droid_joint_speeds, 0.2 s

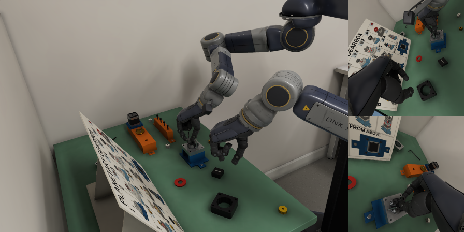R joints 51 78 -101 107 38 -93 104, 486 -264 82, 1 -3 -100, 71 -71 3, 1, tips 15 36 124, 16 59 126, 7 44 68, -10 41 60, -21 40 54. L joints 26 71 -70 92 68 -72 4, 509 -4 171, 0 0 -100, -57 82 0, 8, tips 15 -30 124, 15 -64 125, 6 -43 74, -10 -40 65, -22 -39 60. Torso joints 557. Base. Camera 846 462 607, -35 -81 -47, -90 44 -9

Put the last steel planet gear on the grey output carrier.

[0.00, 0.00, 0.00, 0.00, 0.00, 0.00, 0.00, 1.00, 0.000, 0.000, 0.000, 0.000, 0.000, 0.000, 0.000, 0.000, 0.000, 0.000, 0.000, 0.000, 0.000, 0.000, 0.000, 0.00, 0.00, 0.00, 0.00, 0.00, 0.00, 0.00, 0.91, 0.000, 0.000, 0.000, 0.000, 0.000, 0.000, 0.000, 0.000, 0.000, 0.000, 0.000, 0.000, 0.000, 0.000, 0.000, 0.000, 0.000, 0.000, 0.00]
